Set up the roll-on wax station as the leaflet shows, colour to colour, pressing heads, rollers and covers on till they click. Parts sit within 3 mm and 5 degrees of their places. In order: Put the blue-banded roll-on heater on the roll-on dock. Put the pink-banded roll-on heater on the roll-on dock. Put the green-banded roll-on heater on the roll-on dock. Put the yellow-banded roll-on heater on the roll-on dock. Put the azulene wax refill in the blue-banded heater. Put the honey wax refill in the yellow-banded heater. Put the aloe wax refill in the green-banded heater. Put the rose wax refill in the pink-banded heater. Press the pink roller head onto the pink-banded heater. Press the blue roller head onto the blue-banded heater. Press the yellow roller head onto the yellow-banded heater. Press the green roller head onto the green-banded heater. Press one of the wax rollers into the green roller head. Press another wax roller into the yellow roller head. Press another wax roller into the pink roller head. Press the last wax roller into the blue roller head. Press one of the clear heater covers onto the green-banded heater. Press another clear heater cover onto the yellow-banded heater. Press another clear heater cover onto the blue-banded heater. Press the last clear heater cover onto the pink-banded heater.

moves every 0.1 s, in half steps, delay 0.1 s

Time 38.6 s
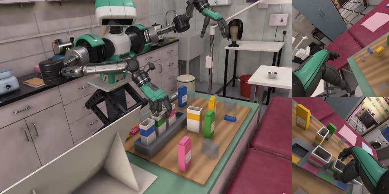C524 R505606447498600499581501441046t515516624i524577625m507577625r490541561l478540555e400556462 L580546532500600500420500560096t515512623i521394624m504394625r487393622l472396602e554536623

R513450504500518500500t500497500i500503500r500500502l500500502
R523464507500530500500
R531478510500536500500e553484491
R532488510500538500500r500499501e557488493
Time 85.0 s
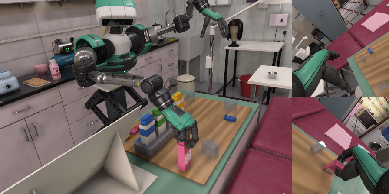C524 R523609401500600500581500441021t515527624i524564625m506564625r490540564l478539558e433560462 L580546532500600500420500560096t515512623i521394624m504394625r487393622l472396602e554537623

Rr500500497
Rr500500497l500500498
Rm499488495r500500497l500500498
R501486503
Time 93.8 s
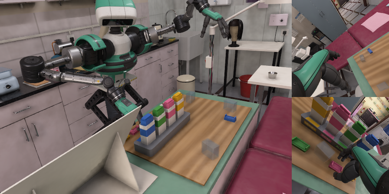C524 R475628460500600501581500442045t515517625i524577625m506577625r490540566l479539559e373556474 L580546532500600500420500560096t515512623i521394624m504394625r487393622l472396602e554537623

R500518500t500506500i500495500m500495500
R499508502i500495500
R499502502t500502500i499499500m500499500
Rt500509498i499496499m500496499r500500499l500500499
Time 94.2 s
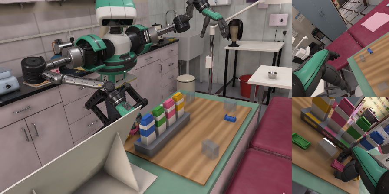C524 R475631460500600500581500441035t515522625i524572625m506572625r490540566l479539559e374556474 L580546532500600500420500560096t515512623i521394624m504394625r487393622l472396602e554537623

Rt500502500i500498500m500499500r499500500l501500500
Rt500507498i500495499m500496499r500500499l500500499
Rt500501501i500497501m500497501r500500501l500500501
Rt500507500i500492500m500491500
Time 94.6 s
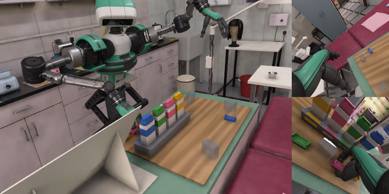C524 R475631460500600500581500441028t515526624i524570625m506570625r490540565l479539559e374556474 L580546532500600500420500560096t515512623i521394624m504394625r487393622l472396602e554537623

Rt500501500i500499500m500499500
Rt501510497i499496498m500497498r500500498l501500498
Rt502518493i499493497m500495496r500500497
Rt502519494m500493497
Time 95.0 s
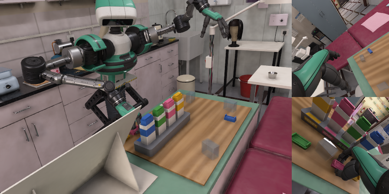C524 R475631460500600500581500441022t516530624i523567625m506567625r490540565l479539559e374556474 L580546532500600500420500560096t515512623i521394624m504394625r487393622l472396602e554537623

Rt501519494i499489497m499490497r500500497l501500497
Rt501517494r500500497
Rt501518494
Rr500500497l500500498
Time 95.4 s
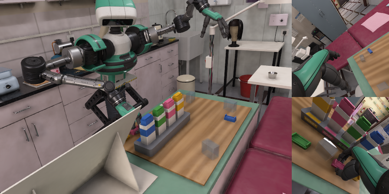C524 R475631460500600500581500441021t516531623i524567625m506566625r490540562l479539556e374556474 L580546532500600500420500560096t515512623i521394624m504394625r487393622l472396602e554537623

R500484500
R500458500m500491497r500501497l500500498
R504428499
R513404500r500501498l500501498
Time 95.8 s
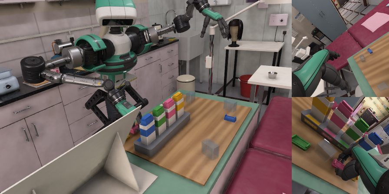C524 R475625460500600500581500441021t515531623i524566625m506566625r490540559l479539553e372555475 L580546532500600500420500560096t515512623i521394624m504394625r487393622l472396602e554537623

R529396503
R551402504500500500500
R572414504r499501499l500501499
R585426502499500497500e585498449
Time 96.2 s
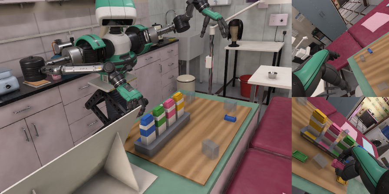C524 R483605460500600500581500441021t515531623i524566625m506566625r490541557l479540552e379555470 L580546532500600499420500560096t515512623i521394624m504394625r487393622l472396602e554537623

R591434503e596488455
R596436503r500501499l500501499
R592446506498500499500
R589460505
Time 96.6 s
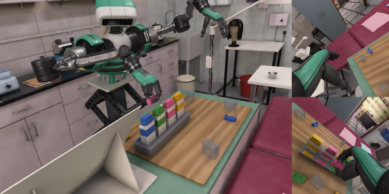C524 R503591461501600500581499441021t515531623i524566625m506566625r490542556l478541551e400552462 L580546532500600500420500560096t515512623i521394624m504394625r487393622l472396602e554536623

R570488503
R537518501
R510530501
R500518500
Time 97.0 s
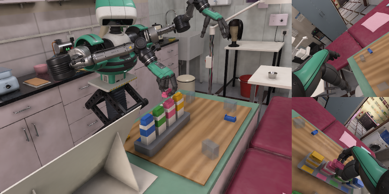C524 R515591462501600499581499441021t515531623i524566625m506566625r490542556l478542551e410553460 L580546532500600500420500560096t515512623i521394624m504394625r487393622l472396602e554536623

hold
hold
hold
R503504499500502500500
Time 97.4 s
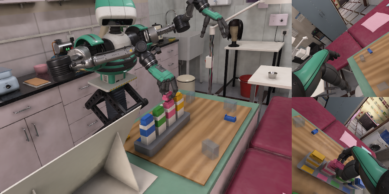C524 R515592462501600499581498441021t515531623i524566625m506566625r490542556l478542551e410553460 L580546532500600500420500560096t515512623i521394624m504394625r487393622l472396602e554536623

R505510497497504501500
R504512499497504501500
R502512501
R500510500
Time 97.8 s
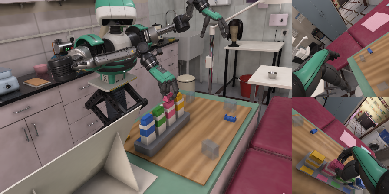C524 R515594461501600498580498439021t515531623i524566625m506566625r490542556l478542551e411554460 L580546532500600500420500560096t515512623i521394624m504394625r487393622l472396602e554536623

R498510499
R498510499
R500514500
R500518500
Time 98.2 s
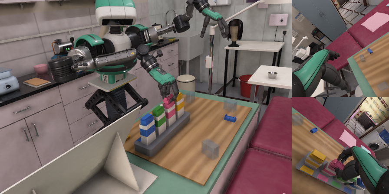C524 R515595461501600497580498440021t515531623i524566625m506566625r490542556l478542551e411554460 L580546532500600499420500560096t515512623i521394624m504394625r487393622l472396602e554536623

R500522500
R498528499
R498532499
R498534499
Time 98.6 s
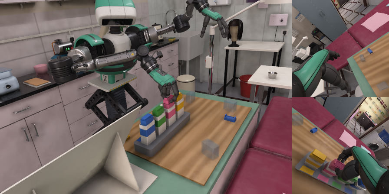C524 R516597461502600497580497440020t515531623i524566625m506566624r490542556l478542551e411555460 L580546532500600499420500560096t515512623i521394624m504394625r487393622l472396602e554536623

R498530499
R498530499
R498526499
R498518499
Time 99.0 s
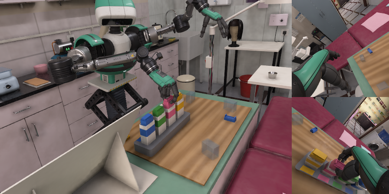C524 R516598461502600497579496439020t515530623i523566624m506566624r490542556l478542551e411555460 L580546532500600499420500560096t515512623i521394624m504394625r487393622l472396602e554536623

R498506499
R498500499
R500494500e500490500
R500494500
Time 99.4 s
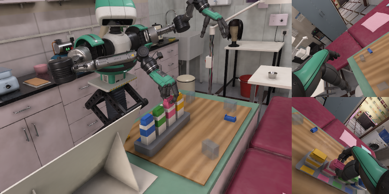C524 R515597461501600497580497439021t515530623i523566624m506566624r490542556l478542551e411555460 L580546532500600500420500560096t515512623i521394624m504394625r487393622l472396602e554537623

hold
hold
hold
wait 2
Rt501510497i499495499m500495498
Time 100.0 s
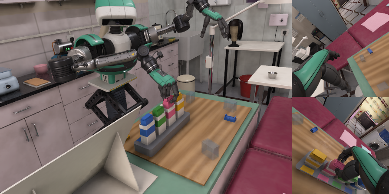C524 R515597461501600498580498439021t515530623i524566625m506566625r490542556l478542551e411554460 L580546532500600500420500560096t515512623i521394624m504394625r487393622l472396602e554536623

R498500499t501500500i500499500m500499500
Rt500499500i500501500m500501500
Rt500499500i500502500m500502500
R499500502t500499500i500503500m500503500
Rt500498500i500503500m500503500
Rt500493500i500505500m500505500r500500503l500499503
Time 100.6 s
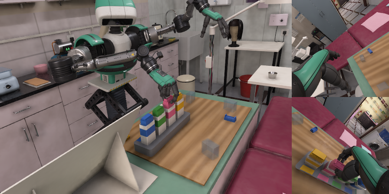C524 R515597461501600498580498439025t515528624i523568625m506568625r490542556l478542551e411554460 L580546532500600500420500560096t515512623i521394624m504394625r487393622l472396602e554536623

Rr500499504
Rr500498507l501498506
R500496500t500498501l501499503
R500484500t500499501r500500504
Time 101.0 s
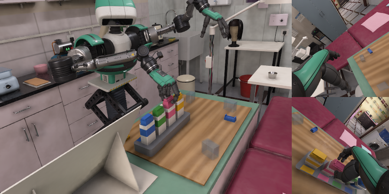C524 R515597461501600498580498439037t515521624i524573625m506573625r490541561l478540555e411554460 L580546532500600500420500560096t515512623i521394624m504394625r487393622l472396602e554536623

R500466500r500500502l500500502
R500436500r500500502
R500408500r500500502
R500394500m500500501r500500502l500500502
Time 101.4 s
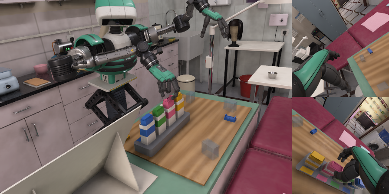C524 R515590461501600498579498439038t515520625i524573625m506573625r490541564l478540557e411552460 L580546532500600500420500560096t515512623i521394624m504394625r487393622l472396602e554536623

R499392502e520464502
R499392502e520456504
R500398500l501499501e522460505
R500436500
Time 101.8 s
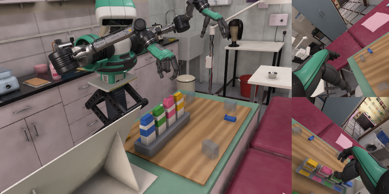C524 R515568461501600498580498440038t515520625i524573625m506573626r490541566l478540559e415545460 L580546532500600500420500560096t515512623i521394624m504394625r487393622l472396602e554536623

R499478502l501500500
hold
hold
B500499500
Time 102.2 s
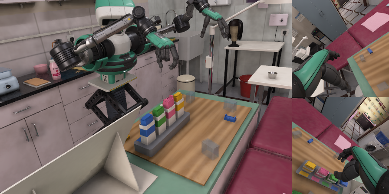C524 R515559461501600498580498440038t515520625i524573625m506573626r490541566l479539559e417542461 L580546532500600500420500560096t515512623i521394624m504394625r487393622l472396602e554536623

B502493500
B506482500
B510468500
R496504486 B514457500
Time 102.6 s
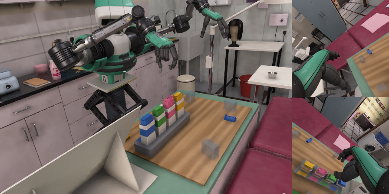C524 R514559458501600497580498440038t515520625i524573625m506573626r490541566l479539559e415542458 L579546529500600499420500560096t515512623i521394624m504394625r487393622l472396602e553536620

B517448500
B518442500
B519439500
B519440500
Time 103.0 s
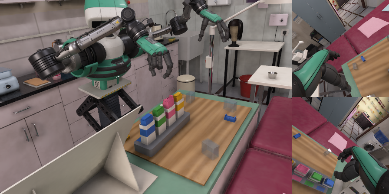C524 R506559434501600498580498440038t515520625i524573625m506573626r490541566l479539559e408542437 L571546505500600500420500560096t515512623i521394624m504394625r487393622l472396602e546536599

B518444500
B515451500
B512461500
B508473500
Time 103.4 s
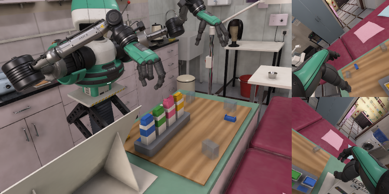C524 R498560411501600498580498440038t515520625i524573625m506573626r490541566l479539559e400542414 L563546482500600500420500560096t515512623i521394624m504394625r487393622l472396602e538536576

B504487500
hold
hold
hold
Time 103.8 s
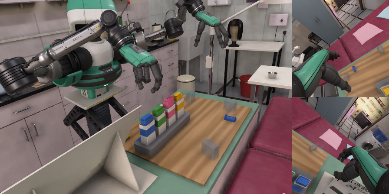C524 R497559408501600498580498440038t515520625i524573625m506573626r490541566l479539559e398542407 L562546478500600499420500560096t515512623i521394624m504394625r487393622l472396602e535536569

hold
hold
hold
hold
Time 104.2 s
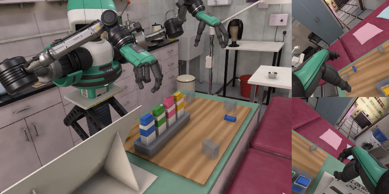C524 R496560407501600498580498440038t515520625i524573625m506573626r490541566l479539559e398542407 L561546478500600500420500560096t515512623i521394624m504394625r487393622l472396602e535536569

hold
hold
hold
R500504500e504512499 L501504498e504512495
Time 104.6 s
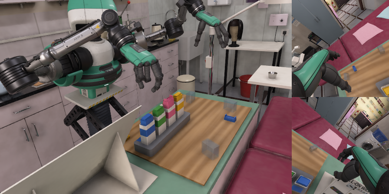C524 R497559408501600498580498440038t515520625i524573625m506573626r490541566l479539559e398542407 L561546478500600499420500560096t515512623i521394624m504394625r487393622l472396602e535536569

R503518499e519550491 L501520498e513550479
R504538499e533590487 L503540499501500503500e520590464
R503556497501500503500e538610487 L505558497e521608459
R503550497e535602490 L505550497e516600461
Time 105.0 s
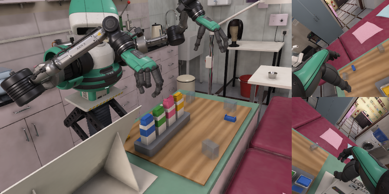C524 R497566407501600498580498440038t515520625i524573625m506573626r490541566l479539559e403557405 L562553478499600500420499560096t515512623i521394624m504394625r487393622l472396602e538552564

R497544501e537596491 L497544501e514594461
R495522503498500499500e542586492 L492520504501500498500e512578456
R494502505e539560497 L494502505e506552460
Re523528501 L497494503e501522477
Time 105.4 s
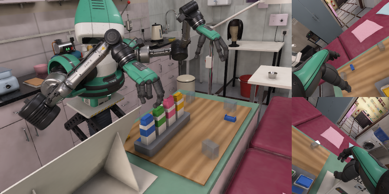C524 R497573407501600498580498440038t515520625i524573625m506573626r490541566l479539559e408572404 L562560478499600500420500560096t515512623i521394624m504394625r487393622l472396602e541566558

hold
L497500503500500500500
R500502500500500500500
L501502498 E503500
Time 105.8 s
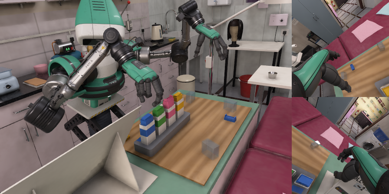C524 R496572408501600498580498440038t515520625i524573625m506573626r490541566l479539559e411576404 L561559478500600499420500560096t515512623i521394624m504394625r487393622l472396602e541569555

E519497
E549493
E584487
E614483
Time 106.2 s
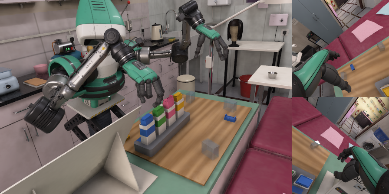C524 R497572407501600498580498440038t515520625i524573625m506573626r490541566l479539559e411576404 L561559478500600500420500560096t515512623i521394624m504394625r487393622l472396602e541569555

E633480
E637480
E625482
E599486
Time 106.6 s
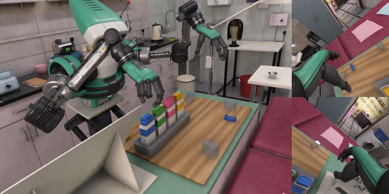C524 R497572407501600498580498440038t515520625i524573625m506573626r490541566l479539559e411576404 L561559478500600500420500560096t515512623i521394624m504394625r487393622l472396602e541569555

E562491
hold
hold
hold
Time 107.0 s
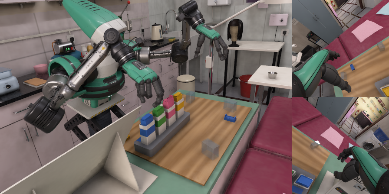C524 R497572407501600498580498440038t515520625i524573625m506573626r490541566l479539559e411576404 L561559478500600500420500560096t515512623i521394624m504394625r487393622l472396602e541569555

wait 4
Lr500501500
Li501500500m501500500r500518501l500506503
Li502500500r501548490l503533506
Lm502500500r502563461l507560489
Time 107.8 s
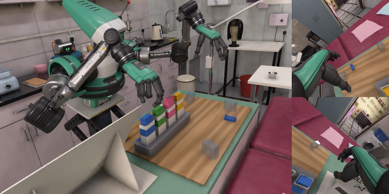C524 R497572408501600498580498440038t515520625i524573625m506573626r490541566l479539559e411576404 L561559478500600500420500560096t515512623i522395624m505394625r488414622l472405607e541569555

Li502500500r502546449l507558461
Lr501520459l503532455
Ll501507468
Lr501500496l501499490
